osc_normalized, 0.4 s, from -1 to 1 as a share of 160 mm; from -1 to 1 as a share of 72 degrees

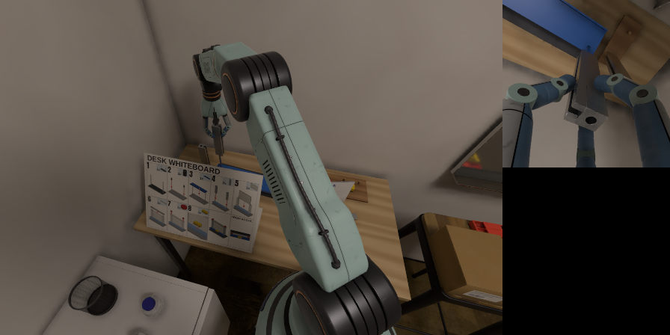R 613 -184 256, -1 0 -100, 87 50 0, 23, tips 0 -21 147, 16 9 148, -17 9 148. Base. Camera 28 158 805, 50 -44 -75, -66 -75 0

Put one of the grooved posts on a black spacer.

[0.001, -0.002, -0.390, 0.000, 0.000, 0.000, 0.89, 0.000, 0.000, 0.000, 0.000, 0.000, 0.000, 0.000, 0.000, 0.000, 0.000, 0.000, 0.000]
